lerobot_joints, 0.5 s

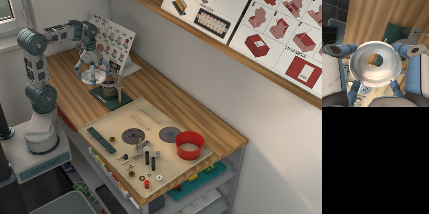R joints -59 49 -4 110 1 74 35, 444 190 204, 0 0 -100, 90 -44 0, 120, tips 0 -69 157, 70 0 158, 0 70 158, -70 0 158. Torso joints 594. Base. Camera -220 -1282 1263, 47 62 -63, 80 -60 1
{"j1.pos": -58.5, "j2.pos": 49.0, "j3.pos": -3.9, "j4.pos": 110.0, "j5.pos": 0.7, "j6.pos": 74.2, "j7.pos": 35.1, "grip.pos": 75, "thumb_x.pos": 0.0, "thumb_y.pos": -69.3, "thumb_z.pos": 157.2, "index_x.pos": 69.7, "index_y.pos": 0.0, "index_z.pos": 157.7, "middle_x.pos": 0.0, "middle_y.pos": 70.1, "middle_z.pos": 157.6, "ring_x.pos": -70.0, "ring_y.pos": 0.0, "ring_z.pos": 157.7, "t1.pos": 594.5, "forward.pos": 0.0, "left.pos": 0.0, "turn_left.pos": 0.0}

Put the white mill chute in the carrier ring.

{"j1.pos": -50.7, "j2.pos": 38.6, "j3.pos": 13.0, "j4.pos": 87.0, "j5.pos": -1.6, "j6.pos": 79.8, "j7.pos": 34.5, "grip.pos": 66, "thumb_x.pos": 0.0, "thumb_y.pos": -51.4, "thumb_z.pos": 156.7, "index_x.pos": 43.6, "index_y.pos": 0.0, "index_z.pos": 156.6, "middle_x.pos": 0.0, "middle_y.pos": 42.2, "middle_z.pos": 156.5, "ring_x.pos": -43.0, "ring_y.pos": 0.0, "ring_z.pos": 156.6, "t1.pos": 594.4, "forward.pos": 0.0, "left.pos": 0.0, "turn_left.pos": 0.0}
